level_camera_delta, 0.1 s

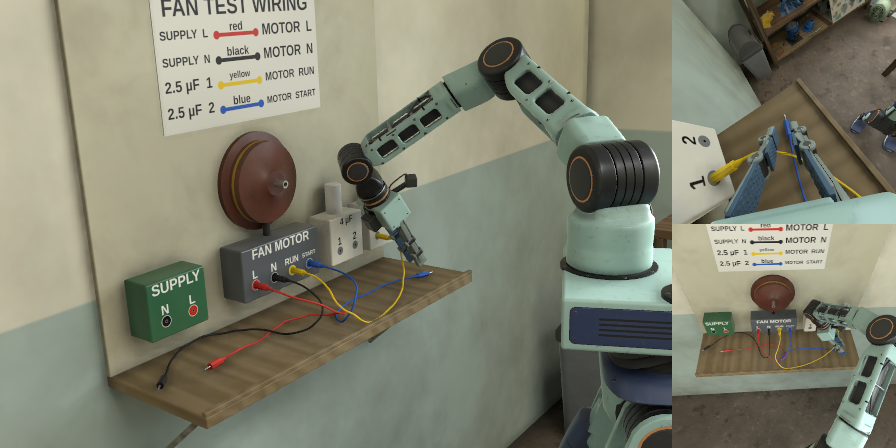R 145 530 1683, 44 83 36, 53 8 -84, 23. Camera 588, -1 26 97, 100 5 0

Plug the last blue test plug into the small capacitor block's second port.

R502508501502506503499
